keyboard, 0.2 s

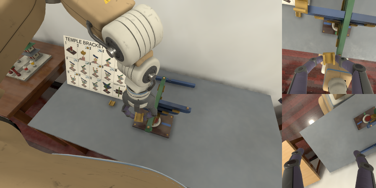R 400 280 124, 0 100 -1, -61 1 79, 126, tips 0 -74 146, 0 74 147. L -8 430 209, -1 100 0, 99 1 -14, 25, tips 0 21 146, 0 -20 146. Base. Head 23 54. Camera 702, 0 82 58, 100 0 0

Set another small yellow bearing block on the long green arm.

L> d23 f4 s13 e7 x14
